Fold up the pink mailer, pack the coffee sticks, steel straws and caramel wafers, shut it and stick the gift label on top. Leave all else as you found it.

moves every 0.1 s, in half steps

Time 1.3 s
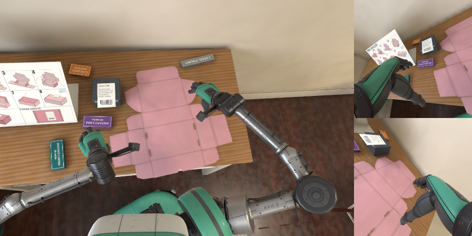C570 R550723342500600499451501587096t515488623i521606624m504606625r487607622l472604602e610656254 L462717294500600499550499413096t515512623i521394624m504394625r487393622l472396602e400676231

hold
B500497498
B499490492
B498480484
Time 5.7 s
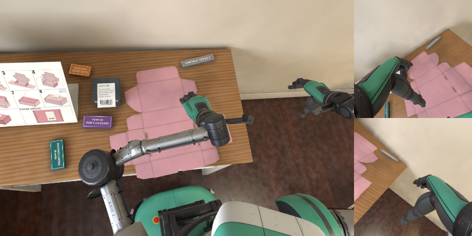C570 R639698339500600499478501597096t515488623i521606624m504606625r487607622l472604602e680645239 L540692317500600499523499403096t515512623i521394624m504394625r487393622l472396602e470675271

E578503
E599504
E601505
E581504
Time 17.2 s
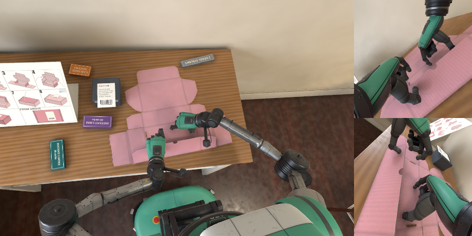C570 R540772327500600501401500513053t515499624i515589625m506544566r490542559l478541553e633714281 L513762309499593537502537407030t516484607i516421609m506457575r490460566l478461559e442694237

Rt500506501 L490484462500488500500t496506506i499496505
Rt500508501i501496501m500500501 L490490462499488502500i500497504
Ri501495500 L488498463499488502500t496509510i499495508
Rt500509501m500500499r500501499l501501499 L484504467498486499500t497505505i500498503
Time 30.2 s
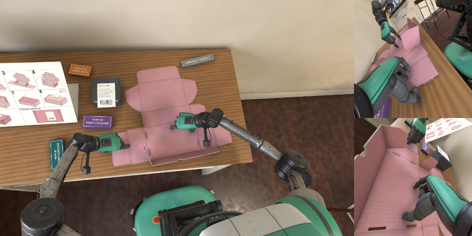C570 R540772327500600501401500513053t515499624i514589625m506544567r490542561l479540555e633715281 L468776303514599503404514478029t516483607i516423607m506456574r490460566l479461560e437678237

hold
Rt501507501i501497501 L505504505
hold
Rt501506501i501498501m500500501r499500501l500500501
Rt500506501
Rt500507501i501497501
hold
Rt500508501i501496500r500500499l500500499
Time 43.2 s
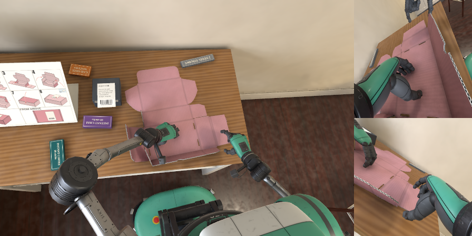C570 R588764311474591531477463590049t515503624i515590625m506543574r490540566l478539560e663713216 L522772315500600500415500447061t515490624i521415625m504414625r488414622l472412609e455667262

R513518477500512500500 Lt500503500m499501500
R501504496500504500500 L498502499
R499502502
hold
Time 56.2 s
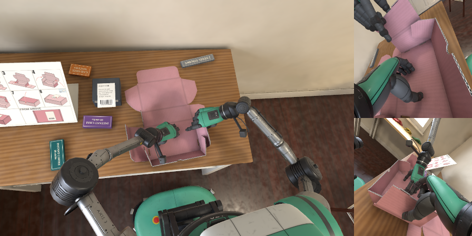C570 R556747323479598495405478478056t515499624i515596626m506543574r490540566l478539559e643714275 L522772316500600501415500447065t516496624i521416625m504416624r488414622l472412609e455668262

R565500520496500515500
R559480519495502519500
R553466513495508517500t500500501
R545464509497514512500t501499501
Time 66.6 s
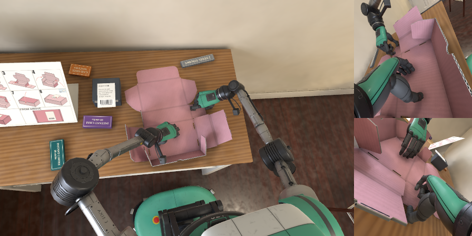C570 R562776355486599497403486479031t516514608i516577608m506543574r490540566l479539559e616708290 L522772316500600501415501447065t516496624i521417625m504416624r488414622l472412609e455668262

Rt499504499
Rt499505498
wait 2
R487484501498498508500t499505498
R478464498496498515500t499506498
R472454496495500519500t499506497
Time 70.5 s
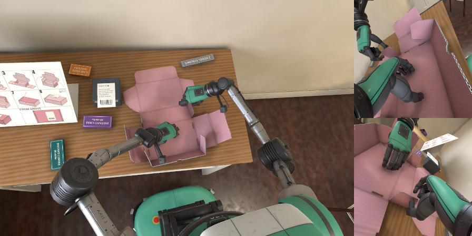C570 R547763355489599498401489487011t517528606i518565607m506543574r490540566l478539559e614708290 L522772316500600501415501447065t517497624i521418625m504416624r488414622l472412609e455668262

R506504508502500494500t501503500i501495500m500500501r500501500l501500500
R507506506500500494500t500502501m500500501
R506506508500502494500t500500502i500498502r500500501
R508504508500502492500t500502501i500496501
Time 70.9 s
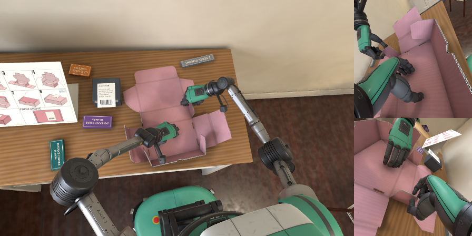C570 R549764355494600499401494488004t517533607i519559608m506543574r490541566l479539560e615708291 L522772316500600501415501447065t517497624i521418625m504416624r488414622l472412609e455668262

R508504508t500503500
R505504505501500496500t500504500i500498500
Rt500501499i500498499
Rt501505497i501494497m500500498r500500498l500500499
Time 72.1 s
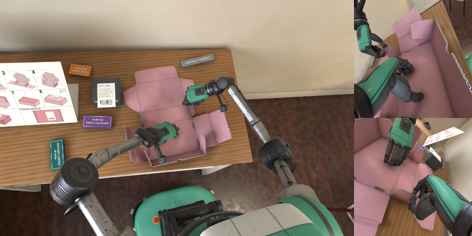C570 R550764356496600500401496488000t518538606i520552606m506544567r490540559l479540554e615707291 L522772316500600501415501447065t517497624i521418625m504416624r488414622l472412609e455668262

R501504504498502499500t503519488i504483488m500500497l500500498
Rm500500497r500501498l500501498
R502502501
R507492483504504499500
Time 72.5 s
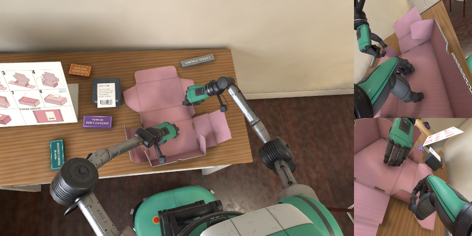C570 R550764355496600500401496489000t517538606i519552607m507544564r491541557l479541552e615707291 L522772316500600501415501447065t517497624i521418625m504416624r488414622l472412609e455668262

R512484464510506501500m500501499r499501499l500501499
R515484448512508501500
R514492442511508499500
R511502441511508499500r500502499
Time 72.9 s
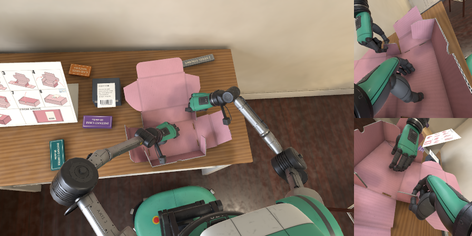C570 R552760345496599510400497494000t516539606i519553607m507545563r490542556l478542551e629713283 L522772316500600501415501447065t516497624i521418625m505416624r488414622l472412609e455668262

R509512440510508501500
R506526441510508501500
R503536445510508501500
R501548451511508499500
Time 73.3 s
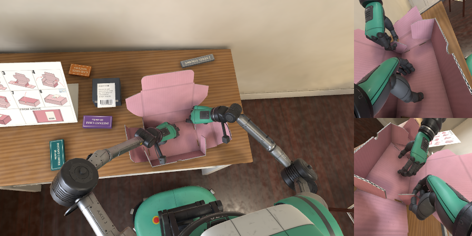C570 R553762333496598520400496500000t516539605i519553607m507545563r490543556l478542551e640717274 L522772315500600501415501447065t516497624i521417625m504416624r488414622l472412609e455668262

R499554460509508498500
R500544479504506499500e514508479
hold
L495536495
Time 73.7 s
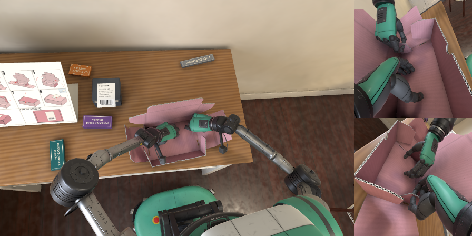C570 R553767329497597525400496503000t517538605i519553607m507545563r490543556l478542551e644718269 L522772315500600501415501447065t516497624i521417625m504415625r488414622l472412609e455668262

hold
R501518504
R501524504
R501530502
R503534503
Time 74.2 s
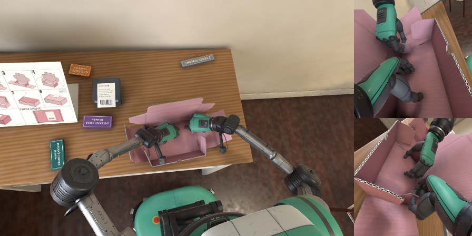C570 R552767329496597525400495503000t517538605i519553607m507545562r490543556l478542551e644718269 L522772315500600501415501447065t516497624i521417625m504415625r488414622l472412609e456668262

R503536503
R503538503
R503540503
hold
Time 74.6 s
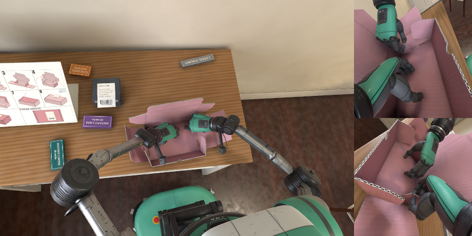C570 R552767329496597525400495503000t517538605i519552606m507546561r490543556l478542551e643719269 L522772315500600501415501447065t516496624i521417625m504415625r488414622l472412609e456668262

hold
L499478496
R504540501 L500450485498504499500
L501420490501504496500
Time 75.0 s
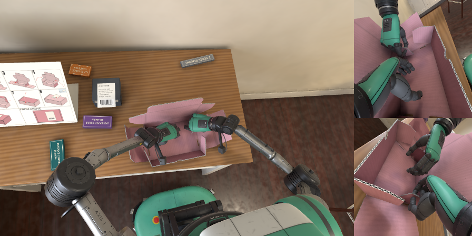C570 R552767329496597525400495503000t517537605i519552606m507546560r490543556l478542551e643719269 L522765313500600500414500448062t515492624i521415625m504415625r488414622l472412609e455662261

L496412484502502492500t500501500i500499500m500499500r500499500l500499500
L485402487510498488500t500502500i500498500m500498500l500498500
L473408484513494483500r500498500
L458422480514492481500t500503500i500497500m500497500r500498500l500498499
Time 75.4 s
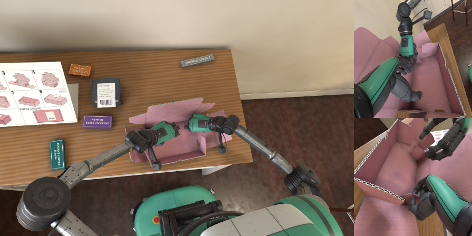C570 R552767329496597525400495503000t517537605i519552606m507546560r490543556l478542551e643719269 L519745309510599509417513447065t515493624i521413625m504413625r487412622l472412609e444653249

L442438475514492481500l500498499
L425458471513494485500t500503500i500498500m500498500r500498500l500497499
L414472467511494489500i500498500r500498500l500496499
L408480464510494488500t500502500m500498500r500498500l499495498
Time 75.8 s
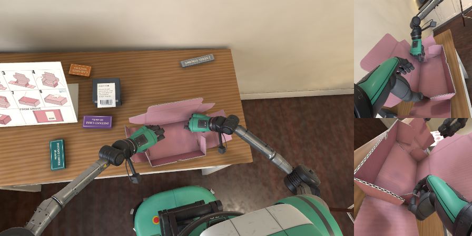C570 R552767329496597525400495503000t517537605i519552606m507546560r490543556l478542551e643719269 L503736302519596520421527444070t515496624i521410625m504411625r487410622l473409609e431661222

L408484464510494488500t500502500i500498500r500498500
L406484463509496490500t500502500i500498500m500498500r500498500l500498499
L412484467508496492500l500499500
L445492480506496493500l501501501
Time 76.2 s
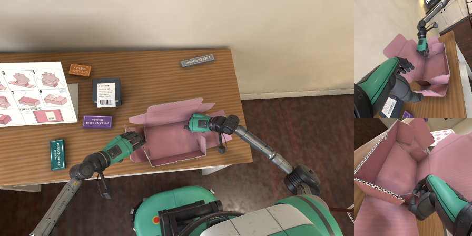C570 R552767329496597525400495503000t517537605i519552606m507546560r490543556l478542551e643719269 L484732294525593528426537444074t515498624i521408625m504409625r487408622l472407608e429668197

L480500496l501500500
Ll500499500
hold
hold
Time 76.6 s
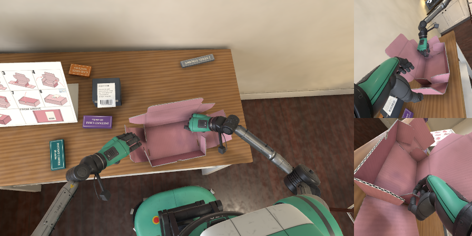C570 R552767329496597525400495503000t517537605i519552606m507546560r490543556l478542551e643719269 L483732294526593528426537444074t515498624i521408625m504409625r487408622l473407608e430668195

L500498508
L503492511503498497500
L507486519507494491500
L509480526510490488500
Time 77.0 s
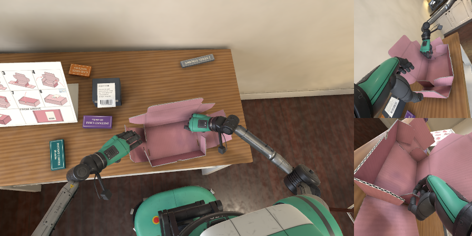C570 R552767329496597525400495503000t517537605i519552606m507546560r490543556l478542551e643719269 L485729296528590532430542443074t515498624i521408625m504409625r487408622l473407608e430668194

L512472532510488486500
L509466536513482485500
L504464538513478483500
L497468541511474482500
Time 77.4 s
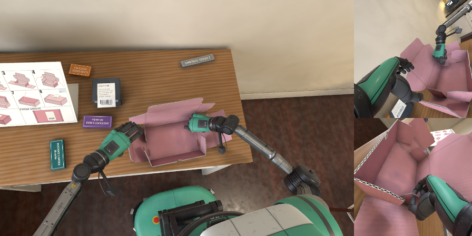C570 R552767329496597525400495503000t517537605i519552606m507546560r490543556l478542551e643719269 L486721303533583544444555438074t515498624i521408625m504409625r487408622l473407608e430668195

L491472541506468485500
L485482537501466488500
L479492529495466488500
L478506521488466492500
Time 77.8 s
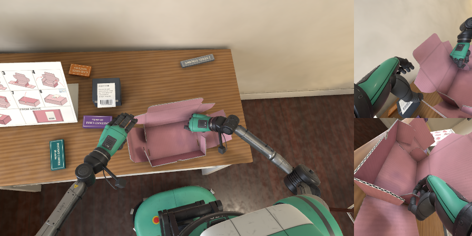C570 R552767329496597525400495503000t517537605i519552606m507546560r490543556l478542551e643719269 L482718310528581551466559426074t515498624i521408625m504409625r487408622l473407608e430668195

Re497506495 L478518511481468495500e500496500
L484526500474472497500e501502496
R506540500 L488546484465476498500e501506496
L498540477465484498500e501496498
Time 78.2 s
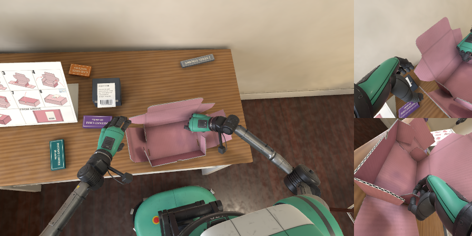C570 R552767329496597525400496503000t517537605i519552606m507546560r490543556l478542551e643718268 L479725307521590539482543411074t515498624i521408625m504409625r487408622l473407608e430667195

L504542470465490498500e500498500
L512540466465494498500e499500502
L514534466467498499500e500504500
L515528469471502498500e498504499
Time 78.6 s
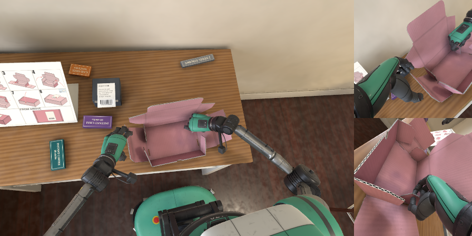C570 R552767329496597526400495503000t517537605i519552606m507546560r490543556l478542551e643718268 L481733298521596517486521403074t515498624i521408625m504409625r487408622l473407608e430667195

L514522473478504498500e500502500
L512514480484504498500e500500500
L507508491490502499500e499500502
L504504501e499500502
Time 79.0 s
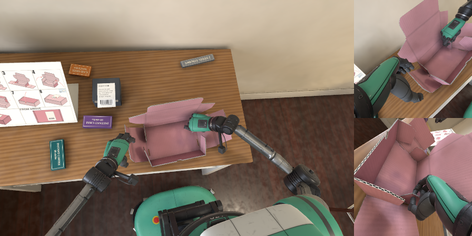C570 R552767329496597526400496503000t517537605i519552606m507546560r490543556l478542551e643719269 L483735293522597507484511402074t515498624i521408625m504409625r487408622l473407608e430668194

Le499498502
L500502506
hold
L499504504498498499500
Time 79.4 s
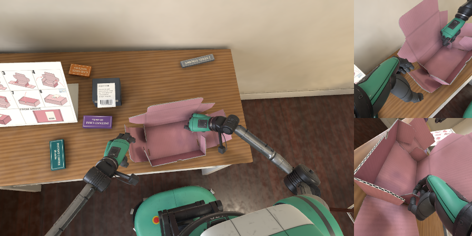C570 R552767329496597526400496503000t517537605i519552606m507546560r490543556l478542551e643718269 L484735293522597507484511402074t515498624i521408625m504409625r487408622l473407608e430667195

L494506498496488499500
L489512495497474497500
L482518497497466497500
L479520500497466497500
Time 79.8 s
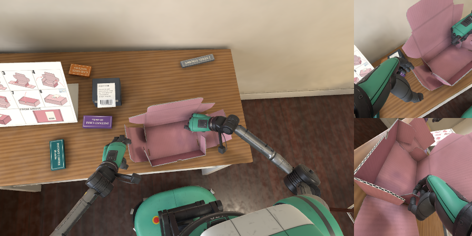C570 R552767329496597526400496503000t517537605i519552606m507546560r490543556l478542551e643718269 L481738291522597510503509400074t515498624i521408625m504409625r487408622l473407608e430668193

L478522504496466499500
L477524506494464498500
L480526505495466496500
R507540498 L487530503497468497500
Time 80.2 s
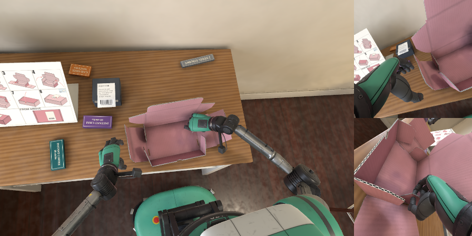C570 R552767329496597526400496503000t517537605i519552606m507546560r490543556l478542551e643718269 L476743291522597512528506404074t515498624i521408625m504409625r487408622l473407608e430668194

L504546495498476499500
L521560485498486499500
L520544489500492500500
L509518498
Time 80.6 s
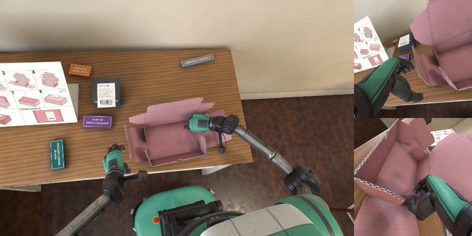C570 R552767330496597526400496503000t517537605i519552606m507546560r490543556l478542551e643718269 L479752288520597514538506408074t515498624i521408625m504409625r487408622l473407608e429670199

hold
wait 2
L498502506498500499500
hold
hold
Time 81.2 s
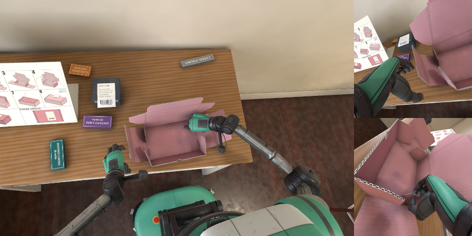C570 R552767330496597526400496503000t517537605i519552606m507546560r490543556l478542551e643718269 L479752288520597514538505408074t515498624i521408625m504409625r487408622l473407608e429670199

Le502506494
hold
hold
Le503500497
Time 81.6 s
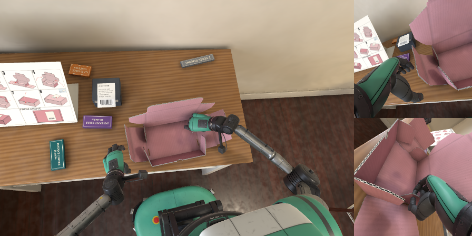C570 R552767330496597526400496503000t517537605i519552606m507546560r490543556l478542551e643719269 L479752288520597514538505408074t515498624i521408625m504409625r487408622l473407608e429671199

Le504506495
hold
Le502506494
L500500506
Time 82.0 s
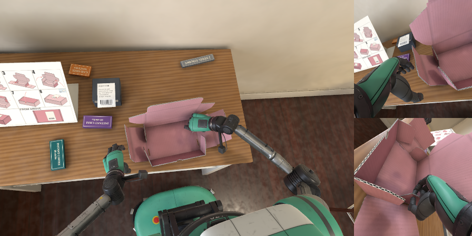C570 R552767330496597526400496503000t517537605i519552606m507546560r490543556l478542551e643718269 L479751288520597514538506408074t515498624i521408625m504409625r487408622l473407608e430672198

Le502506494
hold
Le502510492
hold
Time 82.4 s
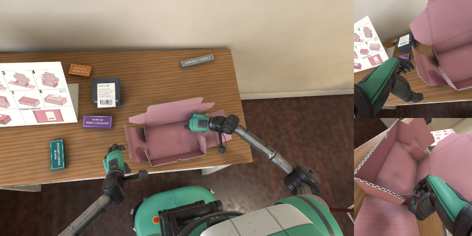C570 R552767330496597526400496503000t517537605i519552606m507546560r490543556l478542551e643718269 L479751288520597514538506408074t515498624i521408625m504409625r487408622l473407608e430673197

hold
Le502508494
hold
hold
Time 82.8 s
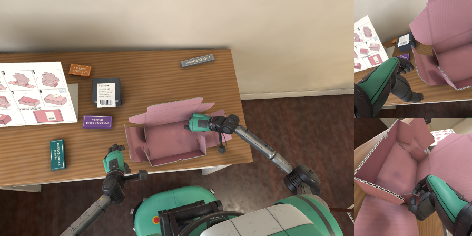C570 R552767330496597526400496503000t517537605i519552606m507546560r490543556l478542551e643718269 L479752288520597513538505408074t515498624i521408625m504409625r487408622l473407608e430675196

hold
hold
L512522503511492505500
L527542501524486511500
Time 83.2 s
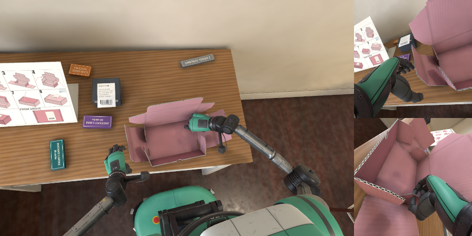C570 R552767330496597526400496503000t517537605i519552606m507546560r490543556l478542551e643718269 L481755288517596520541511409074t515498624i521408625m504409625r487408622l473407608e431677196

L539542494526484511500
L540532491520484510500
L538522492516480509500
L534512499514474510500
